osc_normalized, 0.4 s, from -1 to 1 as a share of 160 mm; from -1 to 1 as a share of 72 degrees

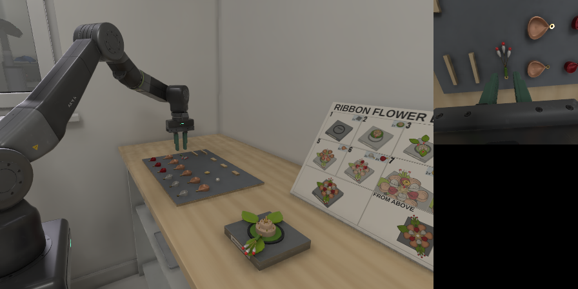R 597 391 48, 0 0 -100, -100 0 0, 24. Base. Camera 247 -601 346, 45 85 -27, 88 -47 -1

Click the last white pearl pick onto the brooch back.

[-0.001, -0.006, -0.007, 0.000, 0.000, 0.000, 0.57, 0.000, 0.000, 0.000]
